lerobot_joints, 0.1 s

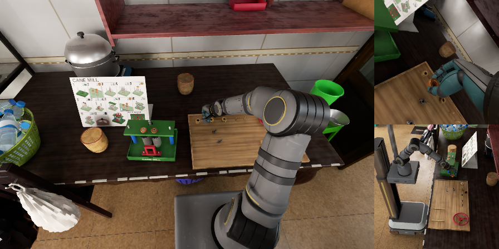R joints 30 32 31 112 -23 5 0, 536 21 910, 0 0 -100, 97 26 0, 19, tips 12 23 104, 18 53 105, 3 56 105. Torso joints 579. Base. Camera 15 153 1544, 61 -4 -79, -7 -100 0
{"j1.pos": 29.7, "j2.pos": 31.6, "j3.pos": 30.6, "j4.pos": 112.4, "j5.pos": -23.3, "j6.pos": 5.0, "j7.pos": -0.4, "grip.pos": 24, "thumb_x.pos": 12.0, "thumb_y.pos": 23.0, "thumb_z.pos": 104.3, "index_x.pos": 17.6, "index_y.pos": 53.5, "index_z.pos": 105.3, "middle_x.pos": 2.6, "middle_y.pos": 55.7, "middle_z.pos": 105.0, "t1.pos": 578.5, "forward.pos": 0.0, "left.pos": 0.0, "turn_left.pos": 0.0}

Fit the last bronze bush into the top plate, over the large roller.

{"j1.pos": 8.0, "j2.pos": 27.7, "j3.pos": 17.6, "j4.pos": 109.2, "j5.pos": -20.5, "j6.pos": 7.8, "j7.pos": 10.3, "grip.pos": 5, "thumb_x.pos": 13.2, "thumb_y.pos": 43.0, "thumb_z.pos": 97.4, "index_x.pos": 16.6, "index_y.pos": 39.4, "index_z.pos": 100.6, "middle_x.pos": 3.3, "middle_y.pos": 48.0, "middle_z.pos": 102.2, "t1.pos": 578.5, "forward.pos": 0.1, "left.pos": 0.1, "turn_left.pos": 0.0}
